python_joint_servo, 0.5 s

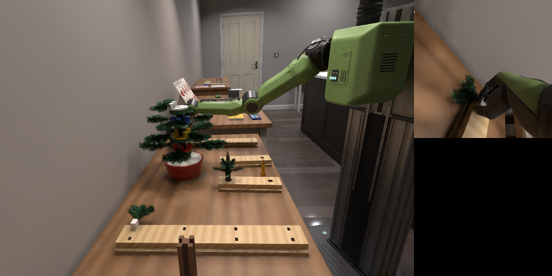R joints 43 27 45 -52 -2, 657 -509 768, -7 -35 -94, 96 -29 4, 10, tips 15 35 125, 24 60 126, 6 60 126, -10 41 65. Torso joints 626. Base. Camera 721 674 1170, -19 -93 -32, -98 21 -5
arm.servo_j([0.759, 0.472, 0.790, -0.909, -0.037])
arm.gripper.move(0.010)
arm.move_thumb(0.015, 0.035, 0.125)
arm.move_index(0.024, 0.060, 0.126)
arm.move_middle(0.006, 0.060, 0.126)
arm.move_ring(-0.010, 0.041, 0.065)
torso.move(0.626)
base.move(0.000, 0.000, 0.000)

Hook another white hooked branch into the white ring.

arm.servo_j([0.762, 0.481, 0.855, -0.983, -0.046])
arm.gripper.move(0.000)
arm.move_thumb(0.017, 0.057, 0.116)
arm.move_index(0.022, 0.050, 0.122)
arm.move_middle(0.005, 0.049, 0.121)
arm.move_ring(-0.010, 0.041, 0.060)
